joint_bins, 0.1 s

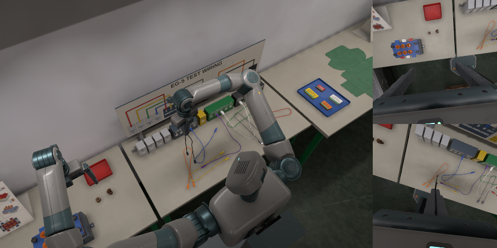R joints 113 15 -82 101 114 -99 79, 495 16 422, 0 0 -100, 19 -98 0, 2. L joints 0 125 18 91 126 -104 11, 428 552 542, 0 0 -100, 0 -100 0, 128. Torso joints 788. Base. Camera -135 354 1513, 50 -28 -82, -53 -85 -4

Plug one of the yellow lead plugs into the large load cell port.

128 128 128 128 128 128 128 0 128 128 128 128 128 128 128 255 128 128 128 128
